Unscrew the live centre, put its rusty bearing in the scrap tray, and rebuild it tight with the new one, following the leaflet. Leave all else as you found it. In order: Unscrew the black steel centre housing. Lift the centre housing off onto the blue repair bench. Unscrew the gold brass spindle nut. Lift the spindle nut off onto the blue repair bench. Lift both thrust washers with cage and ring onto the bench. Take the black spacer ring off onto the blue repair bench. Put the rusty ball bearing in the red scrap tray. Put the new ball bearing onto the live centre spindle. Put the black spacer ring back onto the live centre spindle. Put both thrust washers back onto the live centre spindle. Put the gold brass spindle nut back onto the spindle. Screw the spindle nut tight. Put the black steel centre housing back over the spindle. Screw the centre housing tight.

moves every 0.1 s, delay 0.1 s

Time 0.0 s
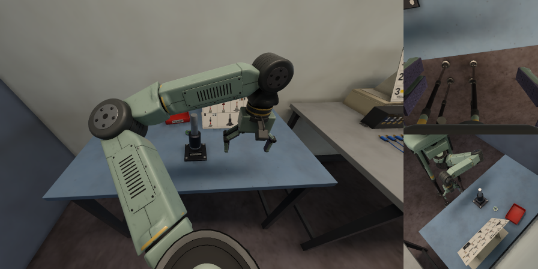C541 R536586328500600500600500491120e451550316

hold
B501502500
B502507500
B504514500
B507521500
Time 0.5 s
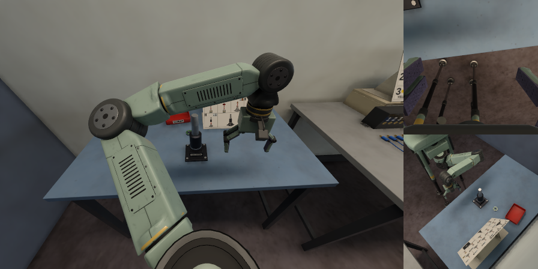C541 R536586328500600500600500491120e451550316

B510527500
B511532500
B512535500
B513539500
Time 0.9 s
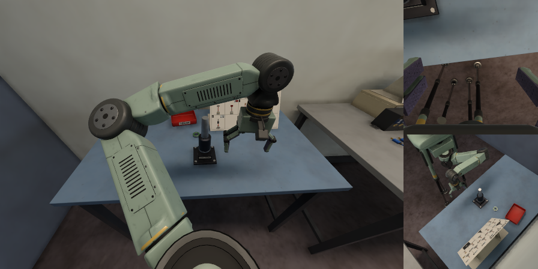C541 R536586328500600500600500491120e452550315

B514541500
B514541500
B514540500
B513538500
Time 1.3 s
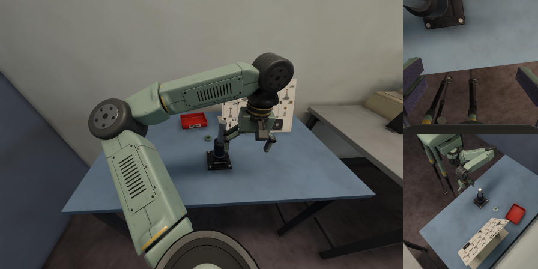C541 R536586328500600500600500491120e453550315

B512535500
B510531500
B509526500
B507520500
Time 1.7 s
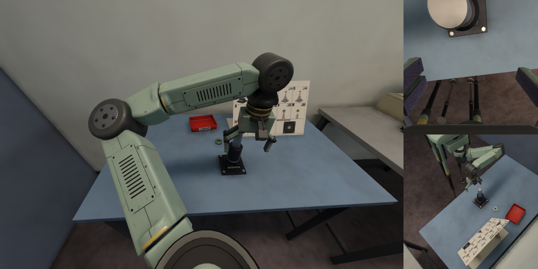C541 R536586328500600500600500491120e452550315

B505514500
B502507500
hold
hold
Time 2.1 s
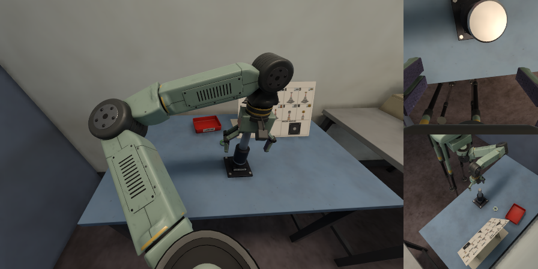C541 R536586328500600500600500491120e451550316

hold
hold
hold
hold
R501496505500507500490
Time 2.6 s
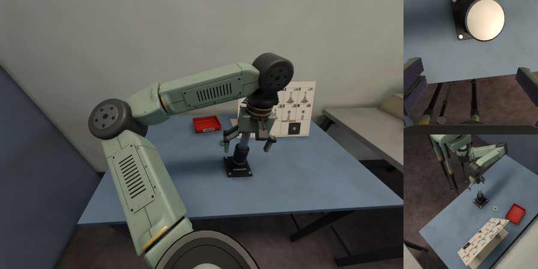C541 R536586328500600500600500491120e451550316

R503492511500517500464e506498503
R505485520500530500500e510491503
R507479527500540500460e515490506
R507479529500542500460e518498511
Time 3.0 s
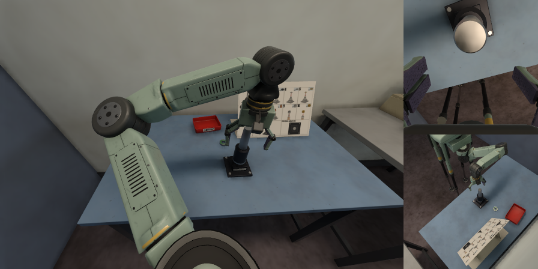C541 R537582333500600500594500467109e453549317

R507485524501537500460e517504512
R505495516501531500468e510499505
R502505508501525500500e502499500
R500512504501514500500e498503500
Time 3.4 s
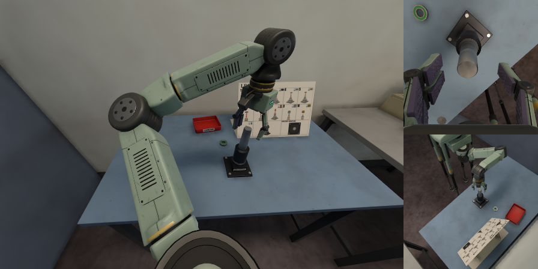C541 R540576343500600500563500422074e459548321

R500514501
R500510500
R500504500500500500500
R500500500
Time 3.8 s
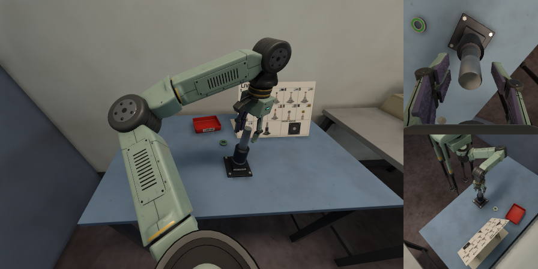C541 R540581344500600500553500415060e458550321

hold
R500500500500500500460
R500500500500500500460
R500500500500500500460
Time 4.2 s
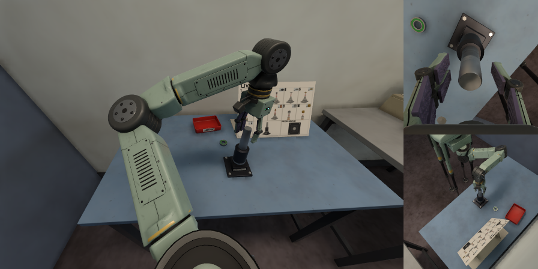C541 R540581344500600500552500415059e458550321

R500500500500500500460
R500500500500500500460
R500500500500500500464
hold
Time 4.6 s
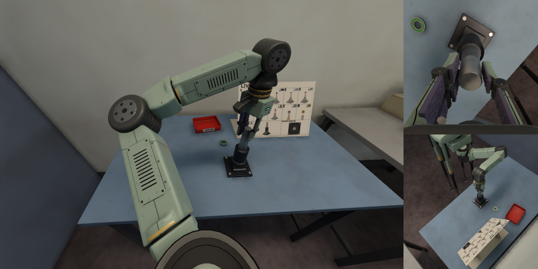C541 R540581344500600500552500415029e458550321

hold
hold
hold
R500500500500496500500
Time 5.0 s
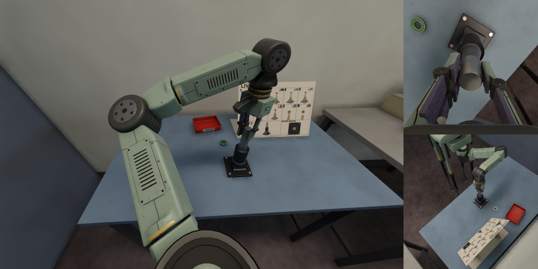C541 R540581344500600500552500415029e458550321

R500500500500475500500
R500500500500452500500
R500500500500440500500e497473485
R500500500500439500500
